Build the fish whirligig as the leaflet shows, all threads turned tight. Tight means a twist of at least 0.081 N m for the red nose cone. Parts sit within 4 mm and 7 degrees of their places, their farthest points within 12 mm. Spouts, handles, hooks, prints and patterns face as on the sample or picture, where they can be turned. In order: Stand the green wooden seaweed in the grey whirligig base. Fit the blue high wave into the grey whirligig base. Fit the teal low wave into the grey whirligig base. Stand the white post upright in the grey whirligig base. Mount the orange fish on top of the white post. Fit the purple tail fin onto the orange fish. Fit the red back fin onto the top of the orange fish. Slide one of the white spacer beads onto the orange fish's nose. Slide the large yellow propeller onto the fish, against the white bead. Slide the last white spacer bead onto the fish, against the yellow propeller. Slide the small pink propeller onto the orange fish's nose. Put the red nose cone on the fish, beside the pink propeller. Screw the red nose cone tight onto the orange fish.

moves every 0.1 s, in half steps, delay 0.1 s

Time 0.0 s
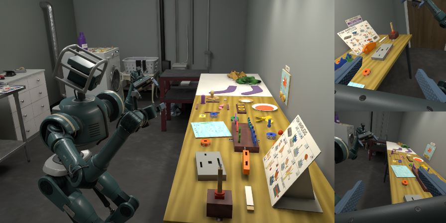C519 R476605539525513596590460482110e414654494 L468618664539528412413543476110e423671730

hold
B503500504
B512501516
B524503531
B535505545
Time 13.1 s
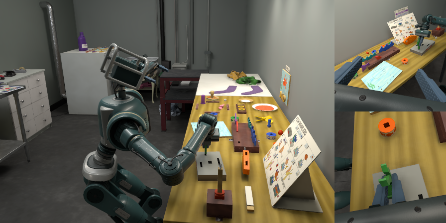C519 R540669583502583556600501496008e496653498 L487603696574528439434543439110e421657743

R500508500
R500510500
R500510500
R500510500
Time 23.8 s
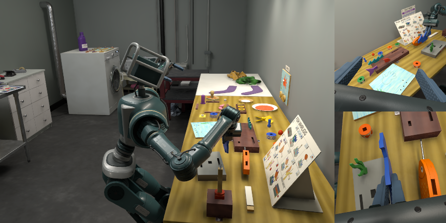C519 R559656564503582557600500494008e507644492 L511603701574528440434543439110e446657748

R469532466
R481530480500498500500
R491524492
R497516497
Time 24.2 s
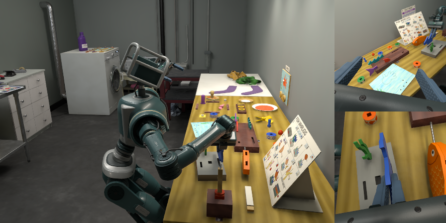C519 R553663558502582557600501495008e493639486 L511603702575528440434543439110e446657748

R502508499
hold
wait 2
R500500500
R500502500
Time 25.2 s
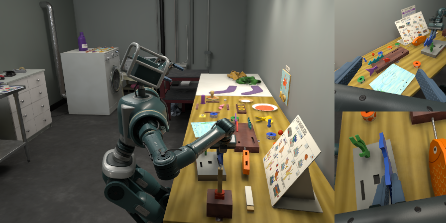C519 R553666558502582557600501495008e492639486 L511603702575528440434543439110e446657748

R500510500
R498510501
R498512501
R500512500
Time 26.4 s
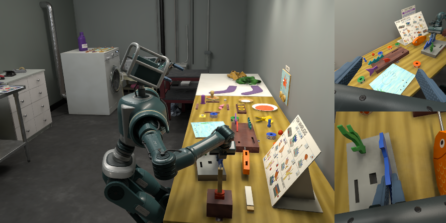C519 R553674558502582557600501495008e490639485 L511603701575528440434543439110e446657748

R500510500
R500500500
hold
hold
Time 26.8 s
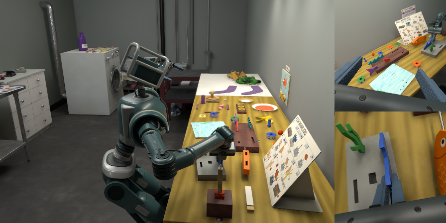C519 R553674558502582557600501495008e490639485 L511603702575528440434543439110e446657748

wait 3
R499500498500502500500
R497500497500504500500
R497500497500508500500
R495500494500512503500
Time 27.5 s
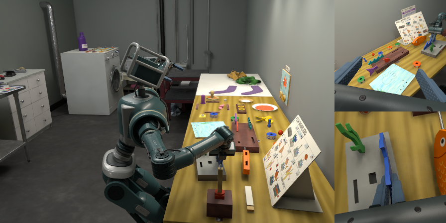C519 R553674558503582557600500494008e489638485 L511603702575528440434543439110e446657748

R492500494500518503500
R490500490500524503500
R485500489500526503500
R485500489500528503500
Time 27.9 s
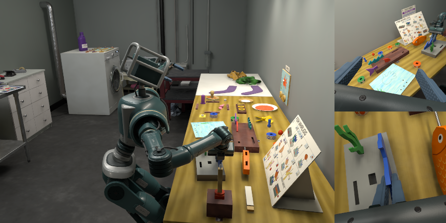C519 R552674557507582557599500487008e486636484 L511603702575528440434543439110e446657748

R485500489500530503500
R490500490500530503500
R494500492500530503500
R495500494500530500500
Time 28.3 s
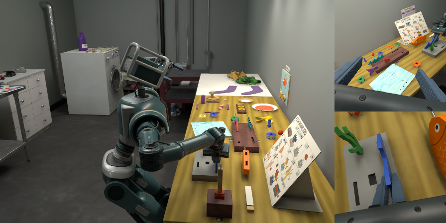C519 R549674555514582556597501475009e479629483 L511603701575528440434543439110e446657748

R492500491500532500500
R490500490500532503500
R494500492500530503500
R498500494500526500500
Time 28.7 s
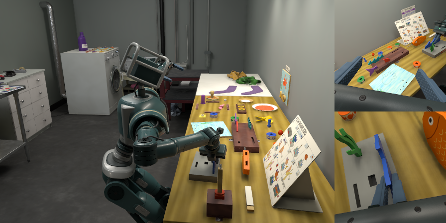C519 R547674554520582554593501463010e474624484 L511603701575528440434543439110e446657748

R499500493500526500500
R501500494500524500500
hold
hold
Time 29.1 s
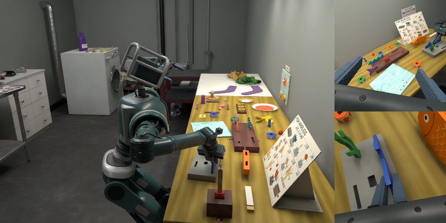C519 R547674554524582552590501457011e471622484 L511603702575528440434543439110e446657748

hold
hold
hold
hold
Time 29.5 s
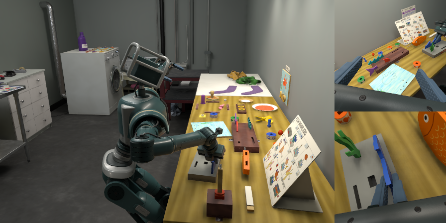C519 R547674554524582552590501457011e471622484 L511603702575528440434543439110e446657748

hold
hold
hold
hold
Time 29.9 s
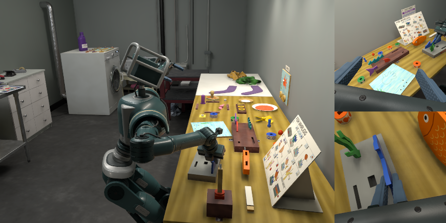C519 R547674554524582552590501457011e471622484 L511603702575528440434543439110e446657748

hold
hold
hold
hold
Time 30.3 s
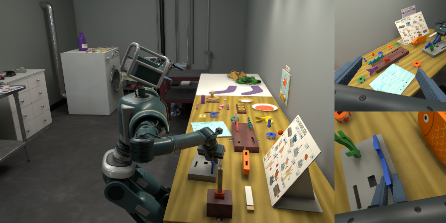C519 R547674554524582552590501457011e471622484 L511603702575528440434543439110e446657748

hold
hold
hold
hold
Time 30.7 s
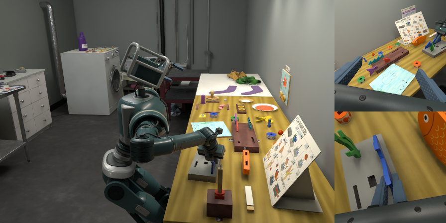C519 R547674554524582552590501457011e471622484 L511603702575528440434543439110e446657748

hold
R495500494498520501500
R492500494498524501500
R486500493498528501500
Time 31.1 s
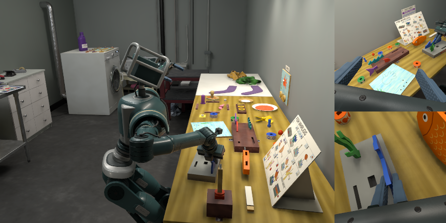C519 R546674554525582551589501454011e470621484 L511603701575528440434543439110e446657748

R485500494500530500500
R485500497500528500500
R487500497500524500500
R493500498500516500500
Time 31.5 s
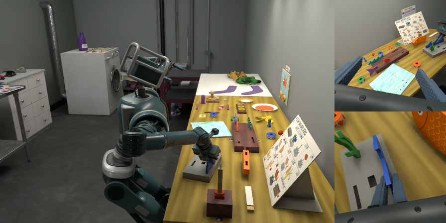C519 R543674553531582548583501444011e464616486 L511603701575528440434543439110e446657748

R496500495500506500500
R496500498500494503500
R496500498500486503500
R494500499500488500500
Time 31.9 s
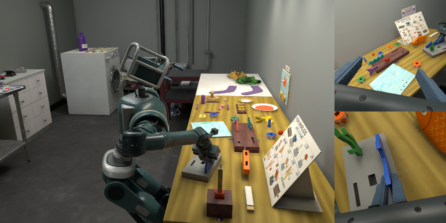C519 R542674553528582550587501450009e464616486 L511603701575528440434543439110e446657748

R494500499500492500500
hold
hold
R494500499498500501500
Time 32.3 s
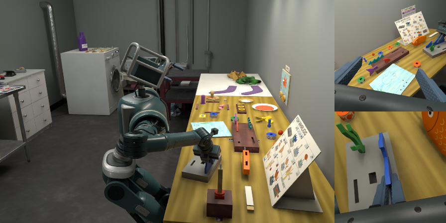C519 R542674553525582552590501455008e465618485 L511603702575528440434543439110e446657748

hold
R500500500500504500500
hold
hold
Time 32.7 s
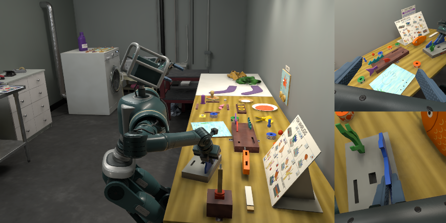C519 R542674553526582552589500455008e465617485 L511603701575528440434543439110e446657748

hold
hold
hold
hold
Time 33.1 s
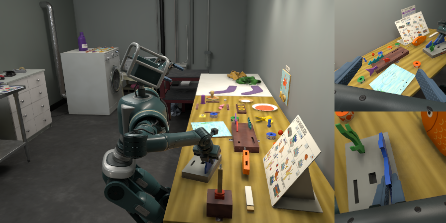C519 R542674553526582552589500455008e465618485 L511603701575528440434543439110e446657748

hold
R500500500500504500524
R500500500500500500500
hold
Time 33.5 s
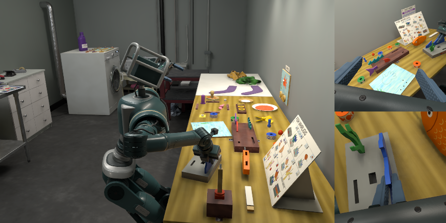C519 R542674553526582552589501455013e465618485 L511603701575528440434543439110e446657748

hold
hold
hold
hold
R499496498500498500500
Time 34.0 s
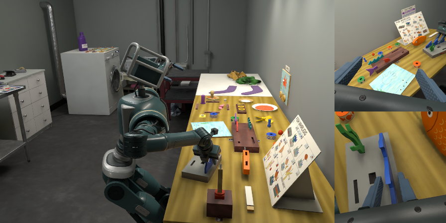C519 R542674553526582552589500455032e465618485 L511603702575528440434543439110e446657748

R496488498500496503500
R499474498498496501500
R503460500
R514448499499500498500
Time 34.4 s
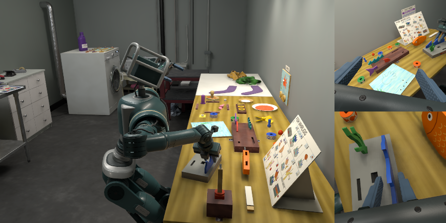C519 R542670553524582552590501457032e465618485 L511603701575528440434543439110e446657748

R532440497498500494500
R553440498498498488500
R571444498499498486500
R585448500497500484500
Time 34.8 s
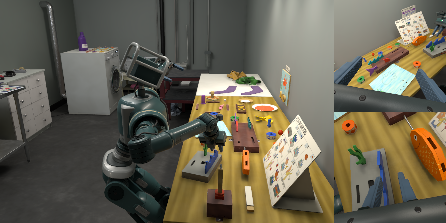C519 R550657553528581551591495458032e470622484 L511603702575528440434543439110e446657748

R597450501497500484500
R598452499498502488500e631592529
R599452501498502491500
R599452501499502493500
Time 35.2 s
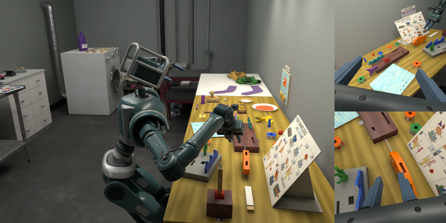C519 R571646552537579550589485457032e496641487 L511603701575528440434543439110e446657748

R598454502500502497500
R597452501500502503500
R595452499499502506500
R592454499499500508500
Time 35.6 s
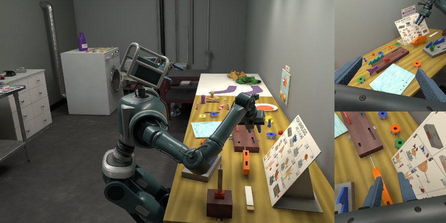C519 R593636552536579550589486457032e520644500 L511603702575528440434543439110e446657748

R587458498500498510500
R577462499502498512500
R563468497500498510500
R553472498499496508500
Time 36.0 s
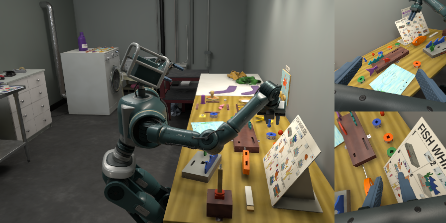C519 R610627552528581552591496458032e536632517 L511603702575528440434543439110e446657748

R544476497499498508500
R533482496499498506500
R519490495498500501500
hold
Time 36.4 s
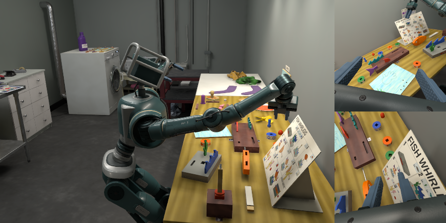C519 R618623553520582553592502461032e542615533 L511603702575528440434543439110e446657748

R503498495
R502500496500500500500
R502500499
hold
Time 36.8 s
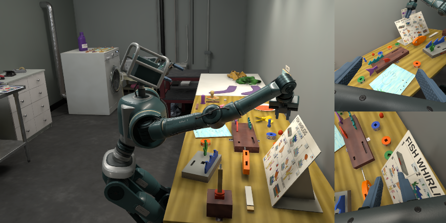C519 R619623552521582553592502461032e542612535 L511603702575528440434543439110e446657748

hold
B500501500
B500504502
B500508504
B501513507
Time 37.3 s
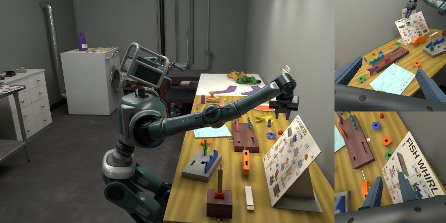C519 R619623554521582553592502461032e542611536 L511603703575528440434543438110e445657748

B501517509
B501520510
B501524511
B502527513
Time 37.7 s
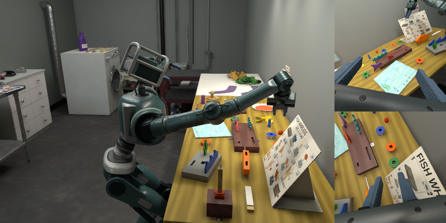C519 R620623566519582553593502464032e544611546 L508603712576528442436543437110e442657755

B502530515
B501531516
B501534517
B502536518
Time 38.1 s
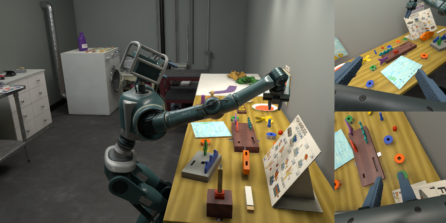C519 R622623588517582554595502468032e546611563 L502603728579528446439543434110e435657767

B502537519
B502537519
B502537519
B501537518
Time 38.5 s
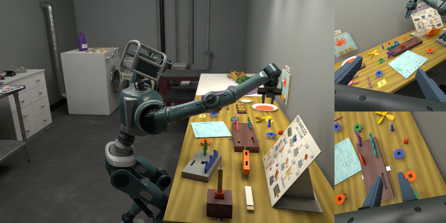C519 R622623614514582555596502474032e548611584 L495603747582528450443543430110e425657782

B501536518
B502535518
B502533517
B501532516
